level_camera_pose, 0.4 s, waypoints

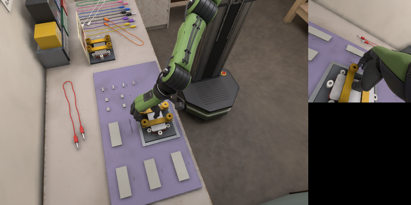R -23 649 318, 4 100 -6, -99 4 -10, 46, tips 15 16 124, 21 77 126, 4 77 125, -12 82 121. Base. Camera 728, 0 86 51, 100 -1 0
R494662330504600494401504490046t500500500i500500500m500500500r500500500 B500500500

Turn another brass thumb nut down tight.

R492663341495600503400496491046i499500500r499494500
